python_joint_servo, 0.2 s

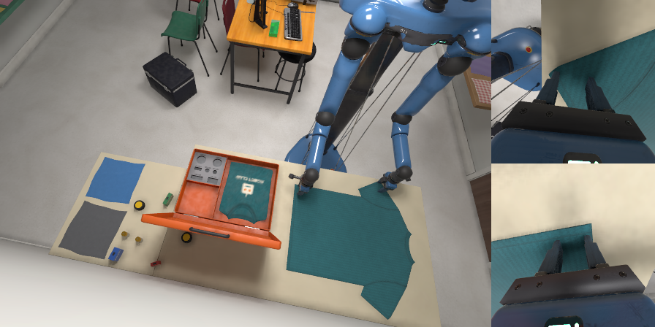R joints 4 20 58 0 -77 -94, 539 -251 22, 0 0 -100, -100 0 0, 43. L joints 5 -2 85 0 -84 -95, 415 246 19, 0 0 -100, 100 0 0, 51. Torso joints 815. Base. Camera 1086 -560 1377, -43 -3 -90, -18 98 5
right.servo_j([0.076, 0.343, 1.011, -0.002, -1.350, -1.647])
right.gripper.move(0.043)
left.servo_j([0.092, -0.032, 1.489, 0.004, -1.460, -1.660])
left.gripper.move(0.051)
torso.move(0.815)
base.move(0.000, 0.000, 0.000)

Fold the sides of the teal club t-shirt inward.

right.servo_j([0.076, 0.348, 0.992, -0.002, -1.337, -1.647])
left.servo_j([0.092, -0.030, 1.480, 0.004, -1.452, -1.660])
